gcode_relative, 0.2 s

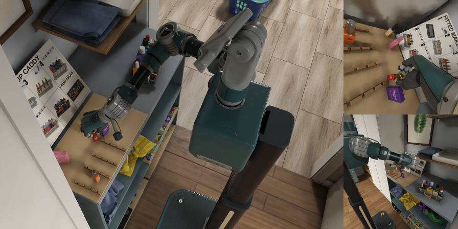R 514 1 73, 12 -17 -98, 82 57 1, 10, tips 15 34 125, 24 59 125, 6 59 126, -10 40 66, -21 39 59. Base. Camera 42 571 1321, 15 -52 -84, -93 -36 6

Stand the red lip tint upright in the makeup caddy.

G91 G1 X0.0 Y0.0 Z0.0 A0.0 B0.0 C0.0 S6.1
M100 (thumb) 0.1 -1.8 -0.8
M100 (index) 0.1 -2.8 0.2
M100 (middle) 0.0 2.8 -0.6
